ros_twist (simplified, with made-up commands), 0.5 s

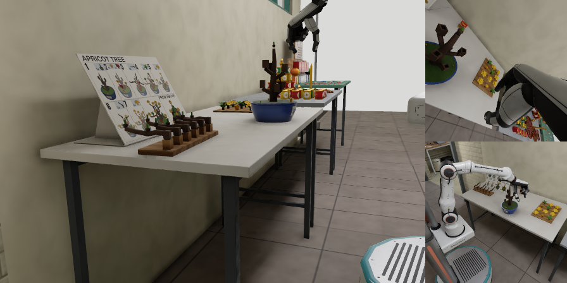R 658 -205 1035, 1 -37 -93, 100 8 -2, 44, tips 21 19 177, 22 108 178, 9 62 105, -14 57 94, -31 56 85. Base. Camera 27 1357 945, 58 -79 -19, -81 -58 -2

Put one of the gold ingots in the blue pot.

twist: {linear: {x: 0.171, y: -0.112, z: -0.136}, angular: {x: -0.49, y: -0.05, z: 0.10}}
gripper: {position: 0.033}
thumb: {thumb_x: 0.000, thumb_y: 0.009, thumb_z: 0.000}
index: {index_x: 0.000, index_y: -0.003, index_z: 0.000}
middle: {middle_x: 0.000, middle_y: 0.000, middle_z: 0.000}
ring: {ring_x: 0.000, ring_y: 0.000, ring_z: 0.000}
little: {little_x: 0.000, little_y: 0.000, little_z: 0.000}
cmd_vel: {linear: {x: 0.000, y: 0.000}, angular: {z: 0.000}}
